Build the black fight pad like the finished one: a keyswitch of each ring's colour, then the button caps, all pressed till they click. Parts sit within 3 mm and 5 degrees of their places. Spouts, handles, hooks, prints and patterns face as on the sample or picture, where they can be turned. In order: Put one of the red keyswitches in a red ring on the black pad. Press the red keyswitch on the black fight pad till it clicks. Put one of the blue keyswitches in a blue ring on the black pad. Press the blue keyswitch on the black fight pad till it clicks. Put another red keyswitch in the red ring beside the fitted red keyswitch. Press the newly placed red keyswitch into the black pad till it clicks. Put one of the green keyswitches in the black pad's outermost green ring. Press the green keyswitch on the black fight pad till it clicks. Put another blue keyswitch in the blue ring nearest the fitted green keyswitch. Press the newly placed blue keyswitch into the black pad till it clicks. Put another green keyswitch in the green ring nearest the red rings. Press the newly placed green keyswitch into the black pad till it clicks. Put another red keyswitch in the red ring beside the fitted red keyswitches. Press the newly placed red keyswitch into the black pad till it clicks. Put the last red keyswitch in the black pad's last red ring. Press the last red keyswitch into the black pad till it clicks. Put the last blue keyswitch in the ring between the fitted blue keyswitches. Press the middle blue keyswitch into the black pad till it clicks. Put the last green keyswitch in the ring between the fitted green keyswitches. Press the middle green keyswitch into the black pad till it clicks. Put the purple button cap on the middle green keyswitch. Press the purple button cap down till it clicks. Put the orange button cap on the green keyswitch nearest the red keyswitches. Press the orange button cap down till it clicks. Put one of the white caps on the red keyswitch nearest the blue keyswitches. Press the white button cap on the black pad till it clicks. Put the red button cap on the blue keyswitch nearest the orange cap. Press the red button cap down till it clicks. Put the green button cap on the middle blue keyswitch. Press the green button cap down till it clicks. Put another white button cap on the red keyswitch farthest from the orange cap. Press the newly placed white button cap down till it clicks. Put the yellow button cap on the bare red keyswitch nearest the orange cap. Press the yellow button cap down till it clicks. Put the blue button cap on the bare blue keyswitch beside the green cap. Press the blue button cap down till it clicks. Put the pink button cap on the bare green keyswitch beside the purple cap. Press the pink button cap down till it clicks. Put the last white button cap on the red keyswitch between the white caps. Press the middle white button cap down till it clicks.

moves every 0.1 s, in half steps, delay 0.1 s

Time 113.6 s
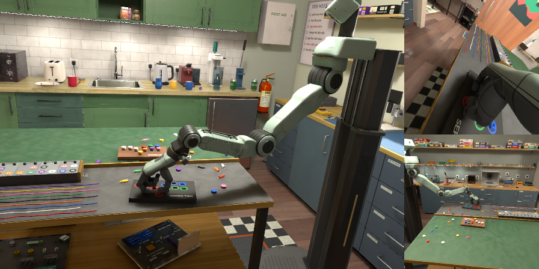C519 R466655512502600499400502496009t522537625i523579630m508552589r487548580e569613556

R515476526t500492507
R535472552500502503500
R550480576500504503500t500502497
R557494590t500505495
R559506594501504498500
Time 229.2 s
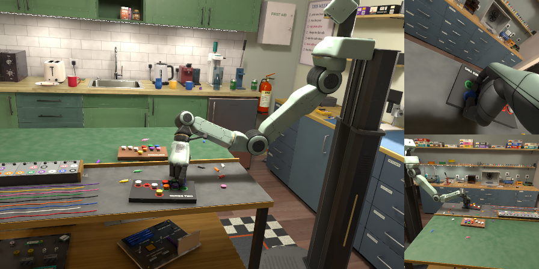C519 R490654536500600500491500400009t523536628i524574631m508554575r486551567e569621580

R500508500
R500508500
hold
hold
Rt500503499i500496498
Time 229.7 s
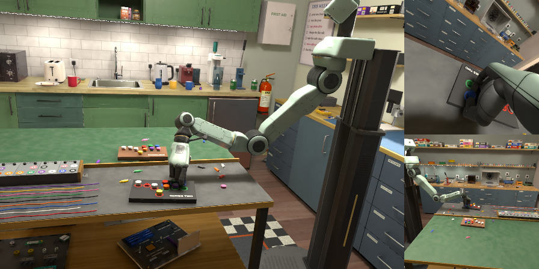C519 R490654536500600500491500400009t523536628i524574631m508554575r486551567e569621580

Rt500501500i500499500
Rt500499500i500501500
hold
Rt500499500i500501500
Rt500499500i500501500
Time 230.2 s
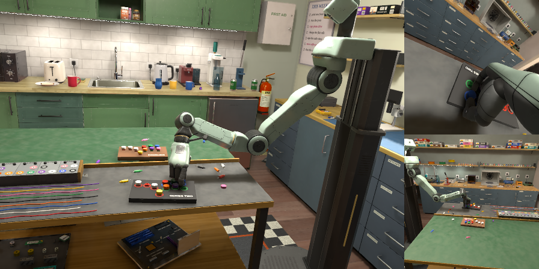C519 R490655536500600500491500400011t523535629i524576630m508554575r486551567e569621580

Rt500496500i500503500
Rt500494501i499507500m500499504r500499503
R498502499t500496500i499505500m500498508r500498507
Rt499500500m500498509r500497508
R500498500m500500507r500499507
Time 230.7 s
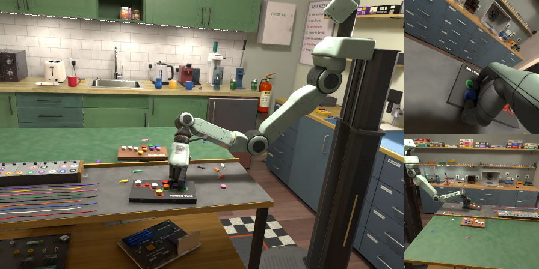C519 R490655536500600500491500400018t523530629i523582631m508552583r487549574e569621580

R502486501497500500500m500501506r500500505
R500474497492500501500
R499480480490500499500r500500502
R499496462492498501500m500500501
R498510469
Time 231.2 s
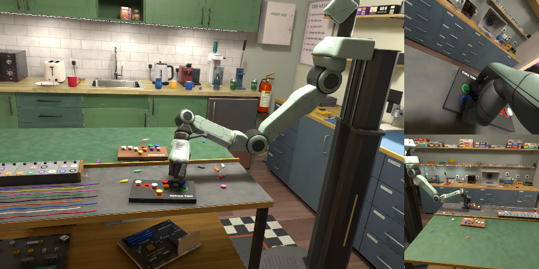C519 R490650532500600494492494401017t522531629i523582631m508553589r487549579e569620580

R499516489
R502524501
R503532503
R503542500
R501548498t501498503
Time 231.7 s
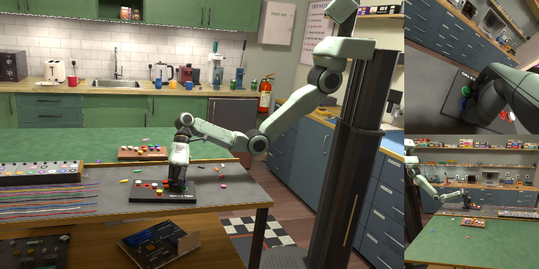C519 R490653531498600494492494401015t521533625i523582631m508553589r487549579e569621579

R503548497
Rt502496506
Rt502494507
Rt502493508
R502540494495500496500
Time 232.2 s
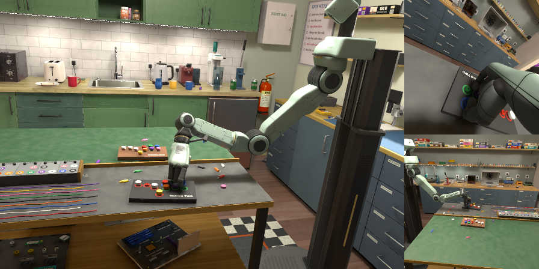C519 R490653531498600495492495400014t522534624i523582631m508553589r487549579e569621579

R501514493t502492509
R504488495497502497500t502492509
R524484505497510497500t502492508
R551488518498522499500t502495504
R568492525500528500500t501500500
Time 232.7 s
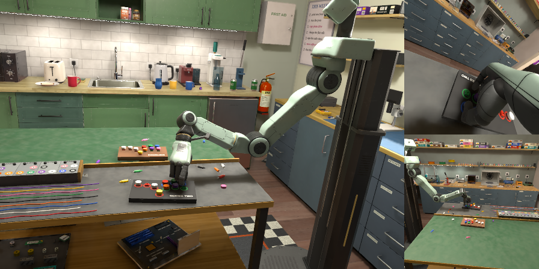C519 R495650532499600495484494401023t523525634i523582631m508553589r487549579e574626580

R573498526503530500500t499505496
R574504525503532497500t498505495
R577506525503534497500
R578504529503534497500t500502498
R578502529504532498500
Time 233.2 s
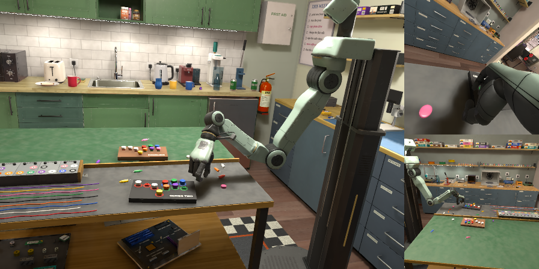C519 R515649539498600497454496411018t522531629i523582631m508553589r487549579e597640584

R575504526504532498500
R570508524504530495500
R557516520504526495500
R544526517503520497500
R526530510501514498500
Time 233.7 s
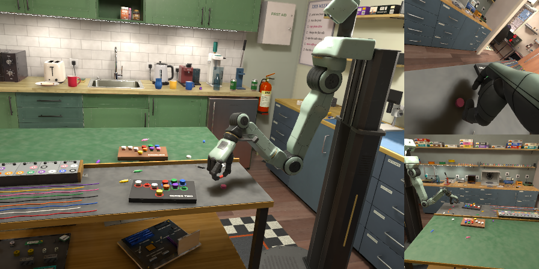C519 R533652545499600500433499426017t522531628i523582631m508553589r487549579e618646587

R510530504501508498500
R503524500
R500514500
R500508500500500500500
hold
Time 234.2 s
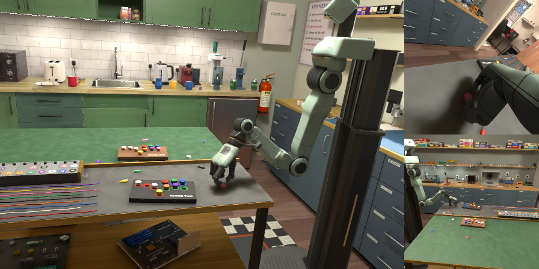C519 R534656546500600500430500428017t522531628i523582631m508553589r487549579e622647588

R500504500
hold
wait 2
R500516500
R500530500i500498500
R500530500t500504500i501495500
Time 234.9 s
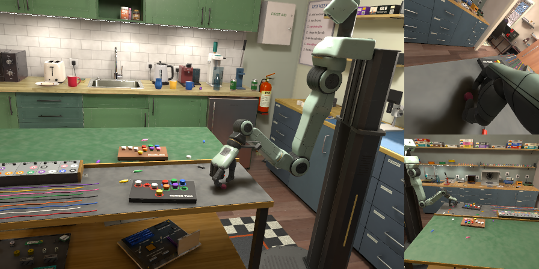C519 R534660546500600500430500428017t522531628i523581631m508553589r487549579e624647588

R500520500
R500512500t500504500i501495500
R500508500i501495500
Rt500499500i499500500
Rt500499499i500499499m500500499r500500499
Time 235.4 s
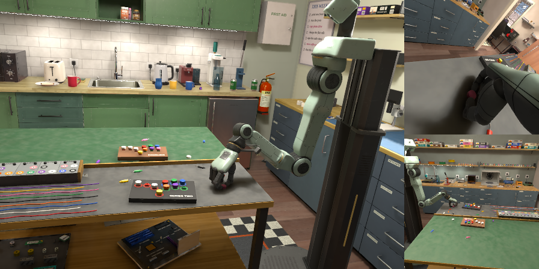C519 R534662546500600500430500428010t522535629i524575630m508553589r487549579e625647588

Rt500502499i500497499m500500496r500500496
Rt500503499
Rt500504499i500496499m500500496r500500496
Rt500504499m500500496r500500497
R500502500m500500496r500500497
